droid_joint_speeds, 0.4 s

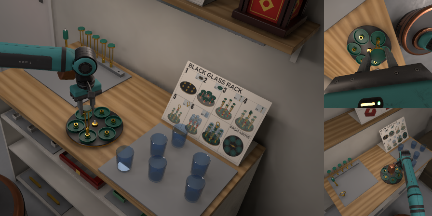R joints 53 -3 99 0 83 -115, 408 -452 172, 0 0 -100, -88 47 0, 38. Base. Camera -449 -1083 1064, 73 27 -63, 43 -90 11

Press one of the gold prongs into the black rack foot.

[0.00, 0.00, 0.03, 0.00, -0.03, 0.00, 1.00, 0.000, 0.000, 0.000]
